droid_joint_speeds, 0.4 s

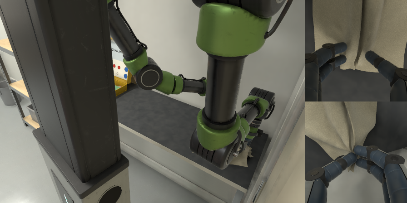R joints -2 3 89 -2 -110 -8, 502 -201 90, 36 6 -93, 92 15 37, 0, tips 0 -7 142, 12 6 144, -12 6 145. L joints -28 22 54 27 -100 33, 483 -59 45, 12 -15 -98, -98 -17 -10, 30, tips 0 24 146, 12 -23 147, -12 -23 147. Torso joints 779. Base. Camera -243 -376 718, 60 59 -54, 71 -70 2

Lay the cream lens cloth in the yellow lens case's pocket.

[0.00, 0.00, 0.00, 0.00, 0.00, 0.00, 1.00, 0.000, 0.000, 0.000, 0.000, 0.000, 0.000, 0.000, 0.000, 0.000, 0.01, 0.13, -0.31, 0.04, 0.10, -0.08, 0.77, 0.000, 0.000, 0.000, 0.000, 0.000, 0.000, 0.000, 0.000, 0.000, 0.000, 0.000, 0.000, 0.000]
